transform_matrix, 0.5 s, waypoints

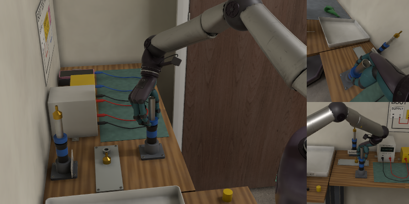R 583 -158 131, -27 0 -96, 27 96 -7, 33, tips 15 19 124, 24 67 125, 6 67 125, -10 40 61, -21 40 55. Camera 114 806 779, 38 -79 -48, -90 -44 1
matrix: -0.925 0.271 -0.268 0.583 0.280 0.960 0.004 -0.158 0.258 -0.071 -0.963 0.131; gripper: 0.033; thumb: 0.015 0.019 0.124; index: 0.024 0.067 0.125; middle: 0.006 0.067 0.125; ring: -0.010 0.040 0.061; little: -0.021 0.040 0.055

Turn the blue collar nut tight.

matrix: -0.106 0.989 -0.102 0.583 0.960 0.129 0.248 -0.162 0.258 -0.072 -0.963 0.132; gripper: 0.018; thumb: 0.018 0.042 0.119; index: 0.023 0.057 0.123; middle: 0.006 0.056 0.121; ring: -0.010 0.041 0.057; little: -0.021 0.041 0.052
